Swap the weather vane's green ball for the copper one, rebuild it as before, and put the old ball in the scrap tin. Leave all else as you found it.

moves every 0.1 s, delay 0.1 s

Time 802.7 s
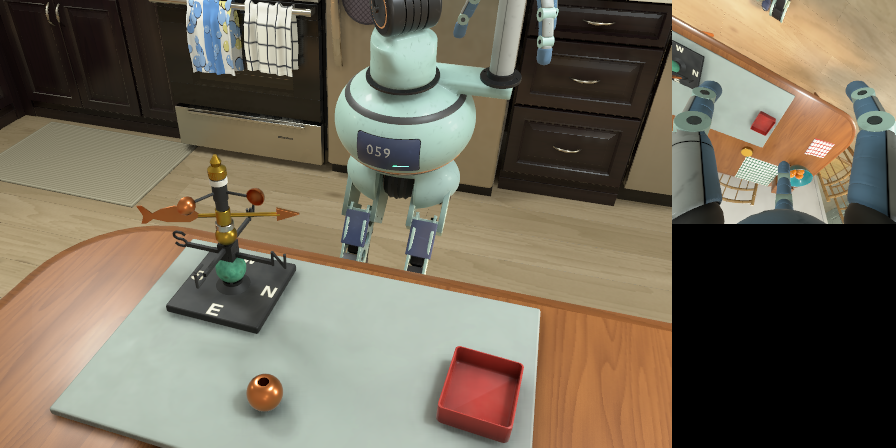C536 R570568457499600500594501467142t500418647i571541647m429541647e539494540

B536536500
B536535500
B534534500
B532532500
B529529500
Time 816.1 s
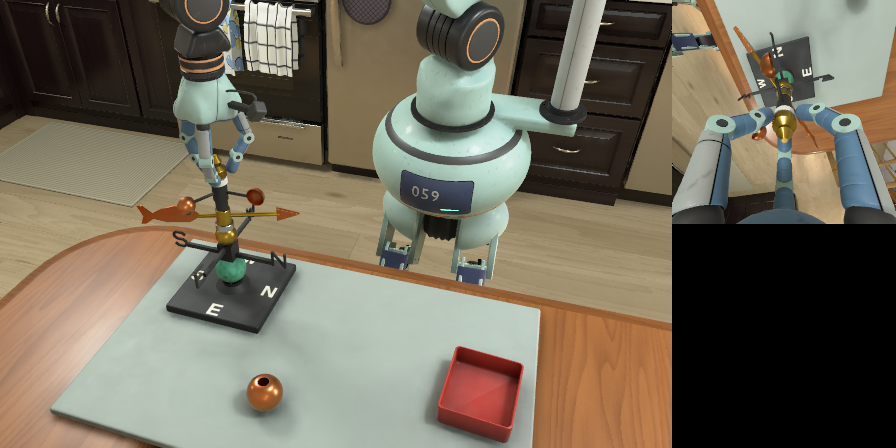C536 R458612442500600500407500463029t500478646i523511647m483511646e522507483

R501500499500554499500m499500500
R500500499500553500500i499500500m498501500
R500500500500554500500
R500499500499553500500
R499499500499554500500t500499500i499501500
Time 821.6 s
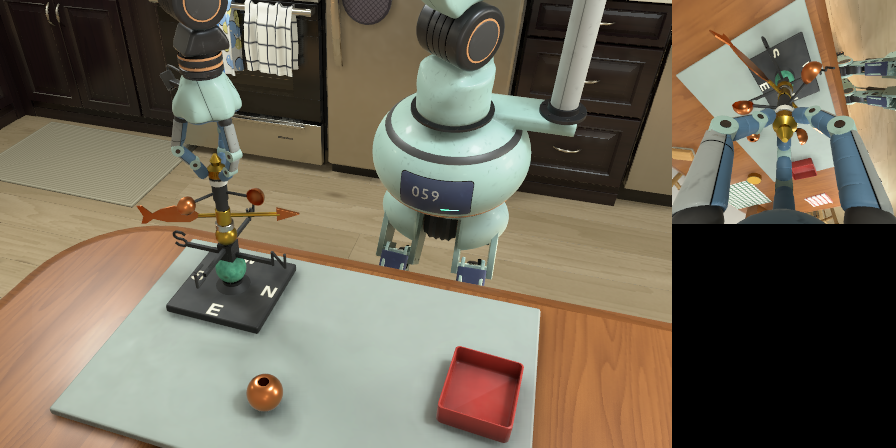C536 R458612442500600500596500528023t500480647i518509647m483510647e522507483

R500500501500526500500m498501499
R500500500500544500500
R500500500500553500500
R500500500500554500500
R500500500500554499500
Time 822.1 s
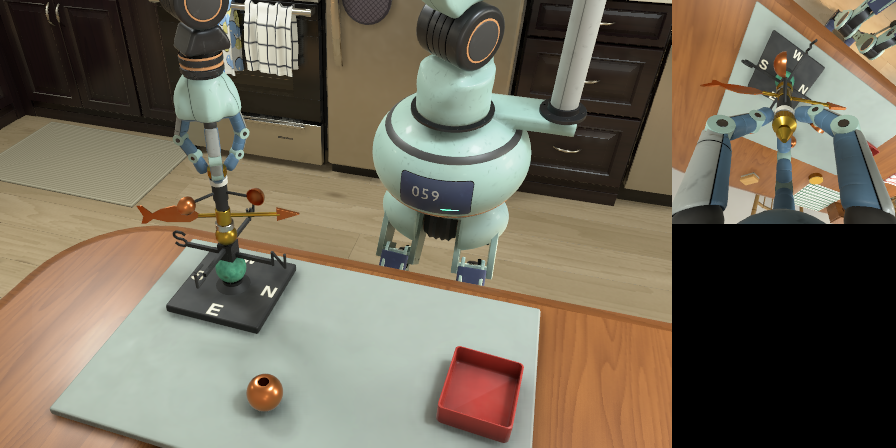C536 R458612442500600500592500461029t500478646i520511647m481511646e522507483

R500500500500553499500t500499500m499501501
R500500500500554500500i500501500
R500500500500555500500t500499500
R501500500500554500500t500499500m499500500
R500500500499553499500
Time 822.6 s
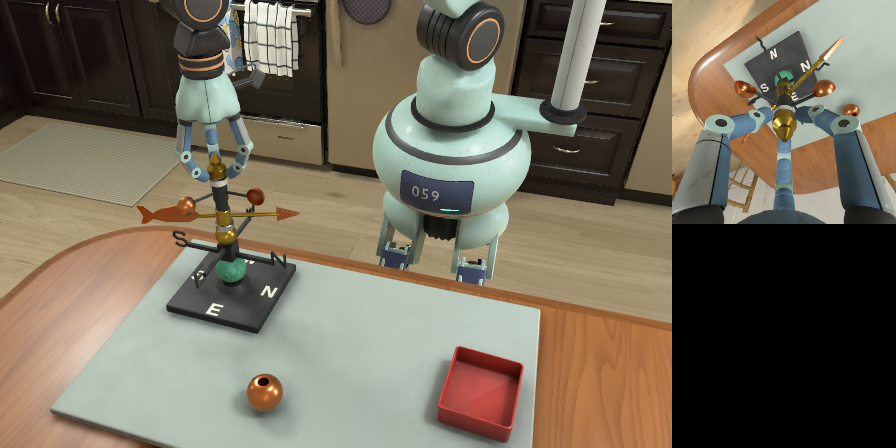C536 R458612442500600500514500401031t500477646i520512647m480512647e522507483

R500500500499554499500
R500500500500554500500
R500500500500554500500
R500500500500554499500
R500500500500554499500
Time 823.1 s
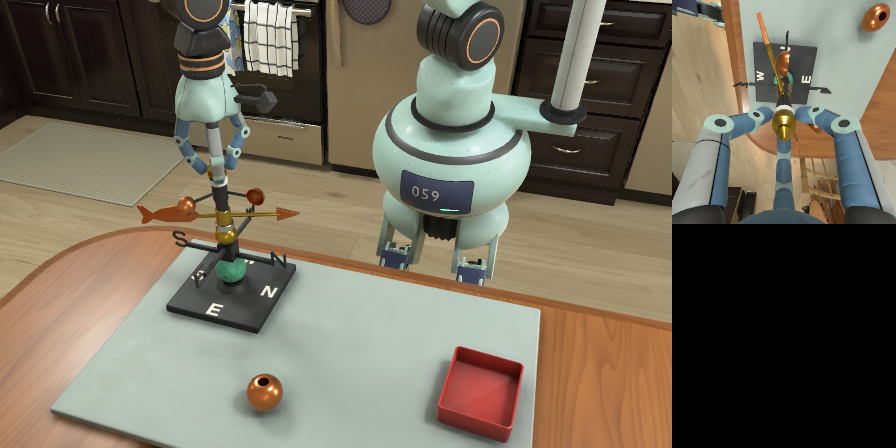C536 R459612442500600500423500436031t500476646i520512647m479512647e522507483

R500500500500554500500
R500500499500554500500
R500500499500554500500
R500500500500554500500
R500500500499554500500
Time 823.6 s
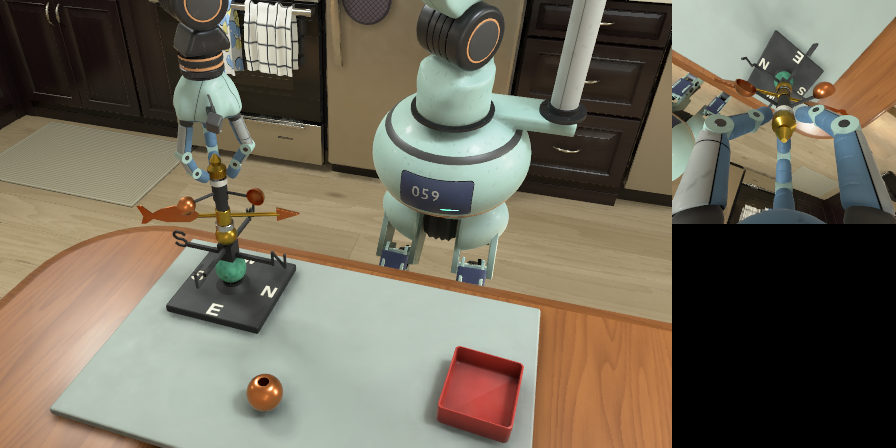C536 R459612442500600500406500533031t500476646i520512647m479512647e522507483

R500500500499554500500
R500500500500554499500
R500500500500554499500
R500500500500555500500
R500500500500554500500
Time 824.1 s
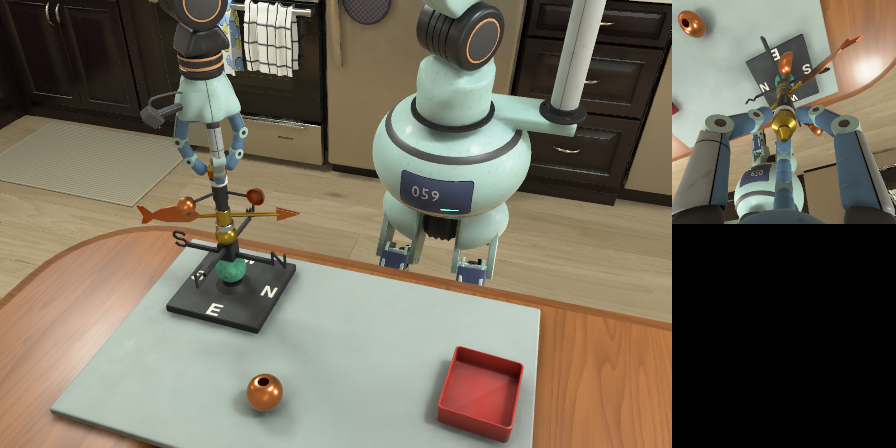C536 R459612442500600500479500598031t500476646i520512647m479512647e522507483

R500500500500554500500
R500500500500554500500
R500500500500551500500
R500500500500531500500
hold
